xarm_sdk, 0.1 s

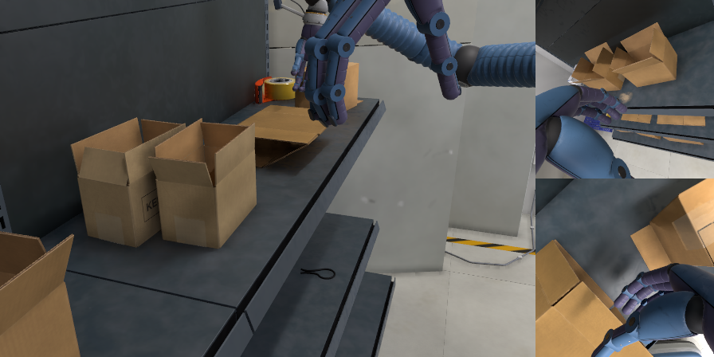R 496 -849 970, 56 51 -65, -42 -51 -75, 56, tips 15 5 144, 23 76 142, 6 77 142, -10 78 137. L 827 -33 1138, 0 0 -100, -100 0 0, 116, tips 15 27 139, 23 -111 142, 6 -111 142, -11 -111 137. Camera 1108 326 1248, -37 -84 -39, -91 41 -2
right.set_servo_cartesian([495.8, -849.5, 970.3, -131.0, -4.2, -44.3])
right.set_gripper_position(412)
right.move_thumb(15.1, 5.4, 143.9)
right.move_index(22.9, 76.4, 142.5)
right.move_middle(5.9, 77.1, 142.0)
right.move_ring(-10.4, 77.5, 137.5)
left.set_servo_cartesian([827.0, -32.9, 1137.6, 179.9, 0.1, -90.0])
left.set_gripper_position(850)
left.move_thumb(15.1, 26.8, 138.8)
left.move_index(23.1, -110.9, 142.1)
left.move_middle(6.0, -110.8, 142.1)
left.move_ring(-10.6, -111.5, 137.5)

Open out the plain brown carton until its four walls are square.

right.set_servo_cartesian([498.6, -852.0, 970.8, -129.9, -2.3, -48.3])
right.move_thumb(15.2, 5.3, 144.0)
right.move_index(22.9, 76.5, 142.5)
right.move_ring(-10.4, 77.4, 137.4)
left.set_servo_cartesian([826.9, -32.9, 1137.5, 179.9, 0.1, -90.0])
